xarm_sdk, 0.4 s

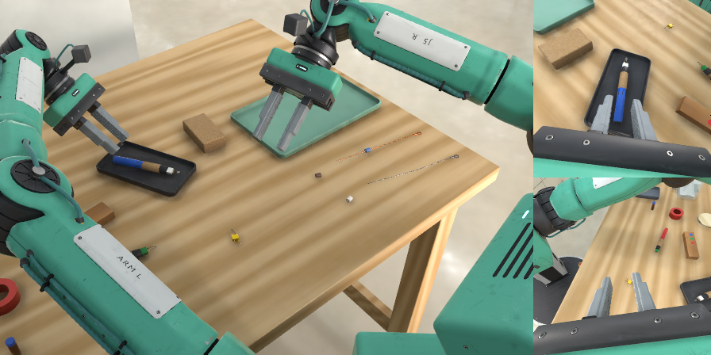R 461 262 180, -64 43 -64, 46 88 14, 30. L 591 546 59, -19 -69 -70, -97 26 0, 27. Camera -198 248 706, 73 2 -68, 3 -100 0
right.set_servo_cartesian([461.3, 262.3, 179.7, 168.0, -49.1, 161.5])
right.set_gripper_position(230)
left.set_servo_cartesian([591.3, 546.3, 58.7, 180.0, -45.5, -105.2])
left.set_gripper_position(211)

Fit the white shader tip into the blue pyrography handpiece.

right.set_servo_cartesian([461.3, 262.4, 179.7, 168.0, -49.1, 161.5])
left.set_servo_cartesian([591.8, 545.6, 89.7, 179.9, -45.5, -105.2])
